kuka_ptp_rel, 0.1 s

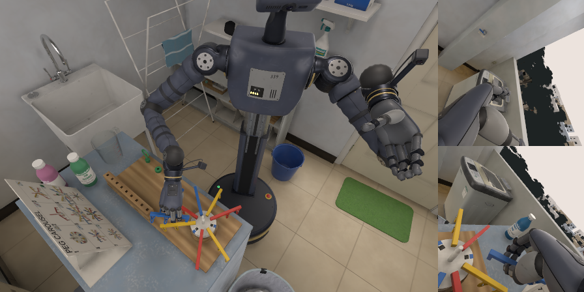R joints 17 47 -34 113 22 -56 31, 539 -234 179, 22 -2 -98, 94 26 21, 6, tips 14 37 124, 24 58 125, 5 59 125, -10 43 56, -22 42 51. L joints 57 41 -12 139 28 -103 145, 515 246 656, 85 -52 4, -50 -80 34, 96, tips 15 12 123, 21 -106 124, 4 -106 125, -13 -107 122, -28 -104 102. Torso joints 918. Base. Camera 876 -25 1003, -64 -12 -76, -21 98 2

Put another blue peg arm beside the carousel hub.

R: PTP_REL {A1 3.02, A2 -0.01, A3 -2.04, A4 -1.83, A5 4.61, A6 -0.33, A7 -4.87}
R: GRIP(0.0)
